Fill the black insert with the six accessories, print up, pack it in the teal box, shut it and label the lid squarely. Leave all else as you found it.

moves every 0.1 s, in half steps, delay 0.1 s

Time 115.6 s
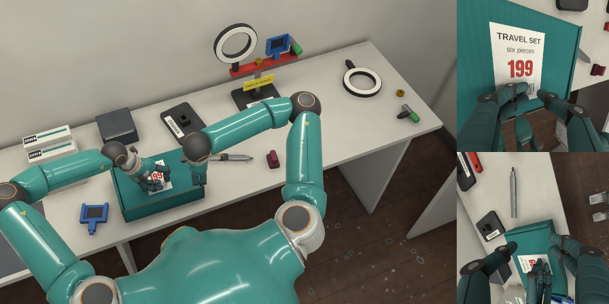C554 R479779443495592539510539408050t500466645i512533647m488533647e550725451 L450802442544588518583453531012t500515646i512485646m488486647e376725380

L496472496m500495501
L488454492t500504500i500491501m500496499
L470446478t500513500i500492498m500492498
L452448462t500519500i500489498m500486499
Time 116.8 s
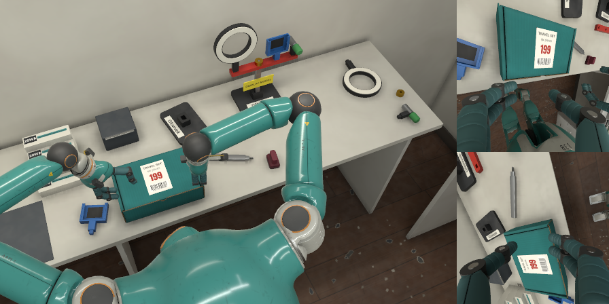C554 R479779443495592539510539408050t500466645i512533647m488533647e550724451 L425777421544588517582453531050t500534646i512467647m488467646e360713349

hold
hold
hold
hold
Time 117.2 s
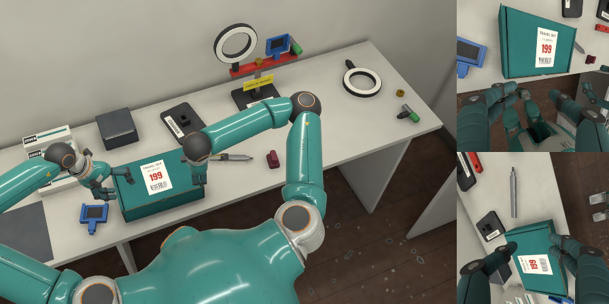C554 R479779443495592539510539408050t500466645i512533647m488533647e550725451 L425777421544588517583453531050t500534646i512467647m488467646e360713350

hold
hold
hold
hold
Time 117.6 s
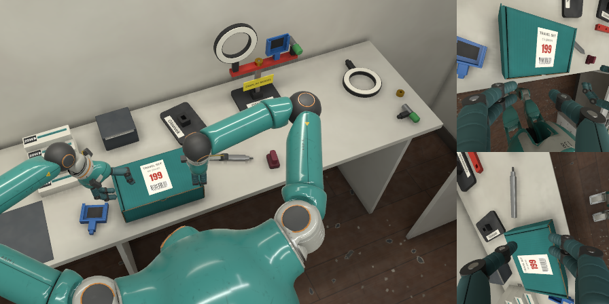C554 R479779443495592539510539408050t500466645i512533647m488533647e550725451 L425777421544588517583453531050t500534646i512467647m488467646e360713350

hold
hold
hold
hold
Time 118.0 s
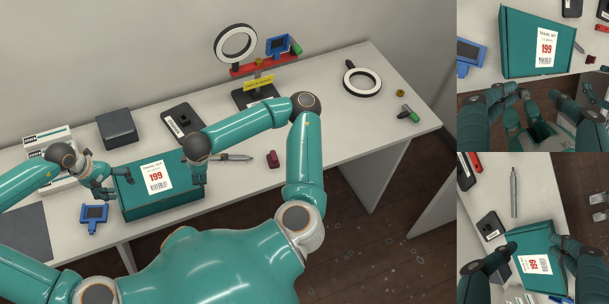C554 R479779443495592539510539408050t500466645i512533647m488533647e550725451 L425777421544588517583453531050t500534646i512467647m488467646e360713350

done
